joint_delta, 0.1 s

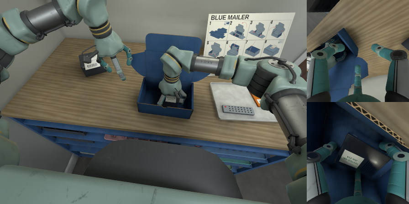R joints 79 13 -94 88 -132 100 137, 495 -10 881, 0 0 -100, 4 100 0, 114, tips 0 -65 147, 56 32 147, -56 32 147. L joints 88 44 -76 107 -125 116 112, 491 191 1057, 5 -14 -99, 5 99 -14, 74, tips 0 46 146, 39 -23 146, -39 -22 146. Torso joints 406. Base. Head 7 55. Camera 99 11 1430, 57 7 -82, 13 -99 0

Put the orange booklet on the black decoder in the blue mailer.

R528505509518515523498501t500500500i500500500m500500500 L500500500500500500500501t500500500i500500500m500500500 B500500500 E501499
